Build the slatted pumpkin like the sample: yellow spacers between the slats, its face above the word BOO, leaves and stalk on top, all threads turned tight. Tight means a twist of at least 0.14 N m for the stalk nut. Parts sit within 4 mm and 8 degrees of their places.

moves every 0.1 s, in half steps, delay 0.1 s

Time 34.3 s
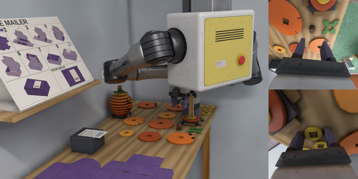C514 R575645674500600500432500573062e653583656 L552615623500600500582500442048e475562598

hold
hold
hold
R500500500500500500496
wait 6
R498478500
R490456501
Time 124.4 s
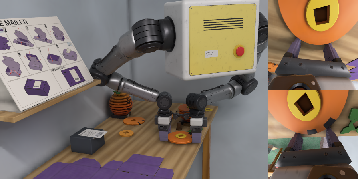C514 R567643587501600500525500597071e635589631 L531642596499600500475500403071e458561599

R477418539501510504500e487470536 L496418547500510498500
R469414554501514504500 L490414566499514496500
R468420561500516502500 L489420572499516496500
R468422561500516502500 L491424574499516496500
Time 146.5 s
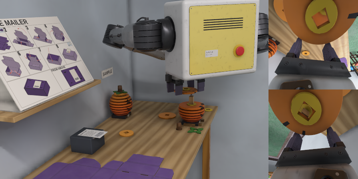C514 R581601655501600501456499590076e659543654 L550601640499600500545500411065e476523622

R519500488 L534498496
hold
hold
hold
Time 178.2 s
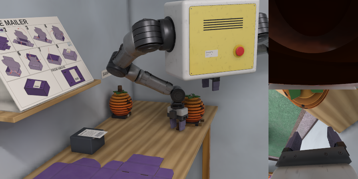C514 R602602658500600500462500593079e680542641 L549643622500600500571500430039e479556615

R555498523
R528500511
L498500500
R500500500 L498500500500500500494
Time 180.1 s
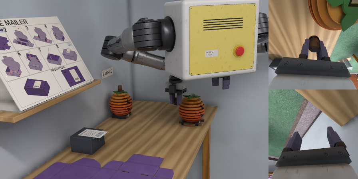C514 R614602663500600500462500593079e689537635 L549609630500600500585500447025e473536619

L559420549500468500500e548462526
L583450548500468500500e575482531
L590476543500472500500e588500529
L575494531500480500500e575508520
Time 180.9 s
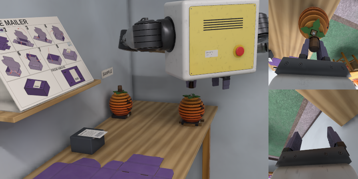C514 R614602663500600500462500592079e689538635 L571594643500600499597500475025e493529626

hold
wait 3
L500520500
L498540500
L500544500
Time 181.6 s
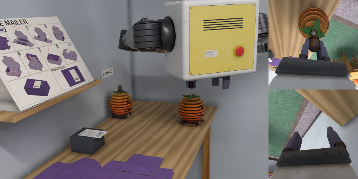C514 R614602663500600500462500593079e689537635 L571595643500600500597500475025e493530626

L500534500
L500524500
L500518500
hold
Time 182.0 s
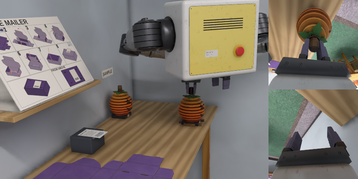C514 R614602663500600500462500593079e689537635 L570603643500600500597500475025e494535626

L500502500
hold
hold
L500502500500500500515
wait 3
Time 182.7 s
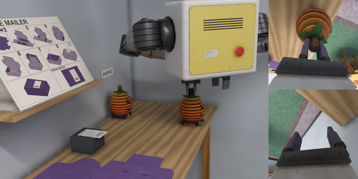C514 R614602663500600500462500593079e689537635 L570604643500600500597500475025e494535626

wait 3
L500500500
hold
hold
L501500506
L504498516
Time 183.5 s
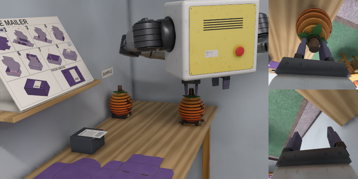C514 R614602663500600500462500593079e689537635 L570604643500600500597500475040e494535626

L506498517500500500480
L503498510
hold
hold
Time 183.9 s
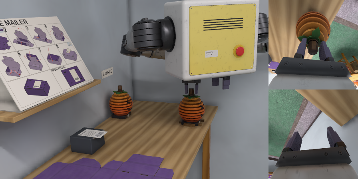C514 R614602663500600500462500593079e689537635 L571604646500600500597500474040e495535626

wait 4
L500500502500500500493
L500500502500500500504
hold
hold
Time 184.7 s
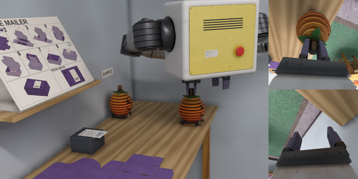C514 R614602662500600500462500593079e689537635 L571604646500600499597500475025e495535626

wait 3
L500500500502506500500
L500500500502516500500
L500500502500550500500
L500500502500584500500e504484503
L500500500500602500500
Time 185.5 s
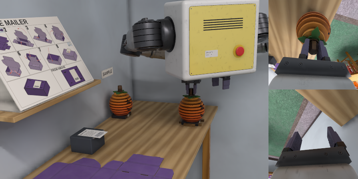C514 R614602662500600500462500593079e689537635 L571604646500600500591500460025e495535626

L500500500500606500500
L502500500500606500500e504484503
L502500500500606500500
L502500500500606500500
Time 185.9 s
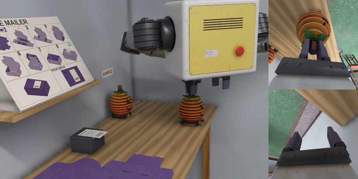C514 R614602662500600500462500593079e689537635 L571604646500600500540500409025e496532627

L502500500500606500500
L502500500500606500500e502486502
L502500500500608500500
L502500500500606500500
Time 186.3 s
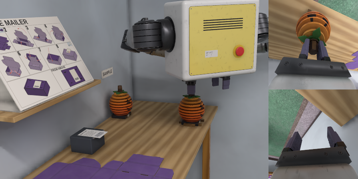C514 R614602663500600500462500592079e689538635 L571604646500600500466500406025e497530627

L502500500500606500500e504490501
L500500500500606500500
L500500500500606500500
L500500500500606500500e502488502
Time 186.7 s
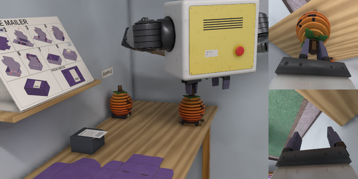C514 R614602663500600500462500593079e689537635 L571604646500600500411500455025e498528627

L500498498500606500500
L500498498500606500500
L500498500500606500500
L500500500500606500500e504488501
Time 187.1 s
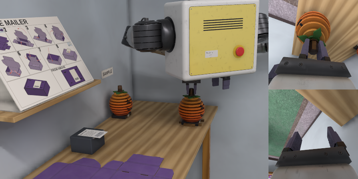C514 R614602663500600500462500592079e689538635 L571604646500600500404500528025e498526628

L500498500500600500510
L500498500500570500509
L500498500500536500500
L500498500500508500500
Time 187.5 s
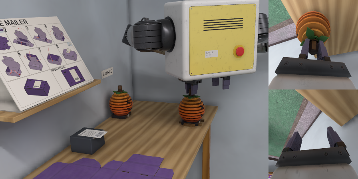C514 R614602663500600500462500593079e689538635 L571604646500600500441500581025e499525628

L500498500500486500500
L500500500500444500500
L500502500500408500500e496506499
L500502500500388500500
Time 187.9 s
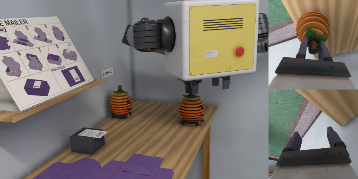C514 R614602663500600500462500593079e689538635 L571604646500600500432500574034e499525628

L500500500500384500500e496506499
L500500500500384500500
L500500500500384500500e500504500
L500500500500384500500
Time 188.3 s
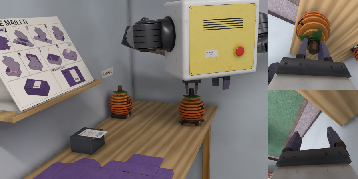C514 R614602663500600500462500593079e689537635 L571604646500600500400500502034e498527628

L500500500500384500500
L500500500500384500500e496506499
L498500500500384500500
L500500500500384500500
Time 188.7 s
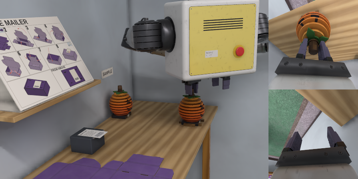C514 R614602662500600500462500592079e689538635 L571604646500600500431500428034e497528627

L500500500500384500500
L500500500500382500500e498510498
L500500500500384500500
L500500500500384500500
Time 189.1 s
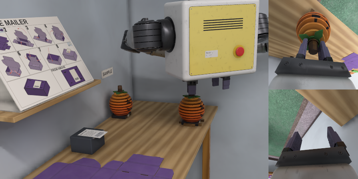C514 R614602662500600500462500593079e689538635 L571604646500600500507500400034e496531627

L500500500500384500500e494510497
L500500498500382500500
L500500500500382500500
L500502500500384500500e496516497
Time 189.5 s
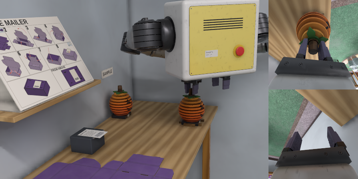C514 R614602663500600500462500593079e689537635 L571604646500600500579500438034e496533626

L500500500500384500500
L500500500500384500500
L500500500500384500500e493516495
L500500500500384500500
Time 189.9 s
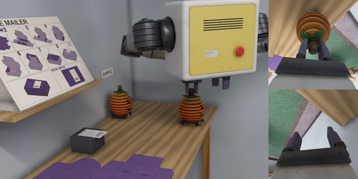C514 R614602663500600500462500592079e689538635 L571604646500600500599500516034e495537626

L500500500500384500500
L500500500500384500500e495520495
L500500500500390500487
L500500500500424500500
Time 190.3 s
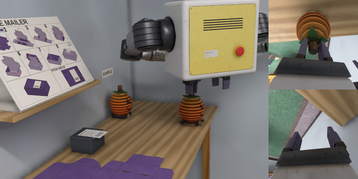C514 R614602662500600500462500593079e689538635 L571604646500600500555500583034e494541625

L500500500500462500500
hold
hold
L500500500502500500500
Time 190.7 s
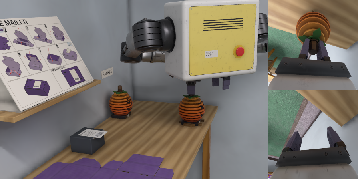C514 R614602662500600500462500592079e689538635 L571604646500600500522500598026e494543624

L500500500502500500495
L500500500500500500500
hold
hold
L500500500500506500500
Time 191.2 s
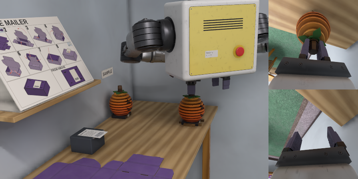C514 R614602663500600500462500593079e689538635 L571604646500600500522500598025e494543624

L500500500500518500500
L500500500500554500500e501484504
L500500500500592500500
L500500500500612500500
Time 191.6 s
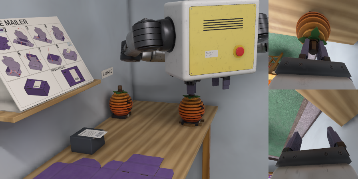C514 R614602662500600500462500593079e689538635 L571604646500600500546500589025e494542624

L500500500500614500500e503478506
L500500500500616500500
L500500500500616500500
L500500500500616500500e507482505
